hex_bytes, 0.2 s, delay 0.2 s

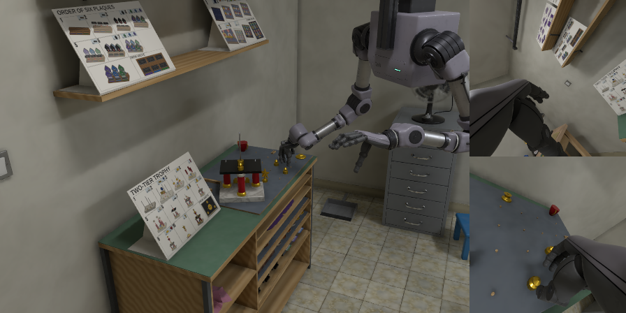R 227 903 2080, 0 100 0, -37 0 93, 36, tips 15 22 124, 23 72 126, 5 72 126, -11 40 66, -27 38 59. L 331 548 1282, -71 65 -26, 68 73 -1, 96, tips 15 12 123, 26 -105 124, 5 -106 125, -16 -106 122, -40 -102 103. Base. Camera 975, -2 38 92, 100 4 0

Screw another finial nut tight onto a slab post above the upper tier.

8017FE837800800800A02800800800800800800800800800800800800800800800800800800800800800000800800800800800800800800800800800800800800800800800800
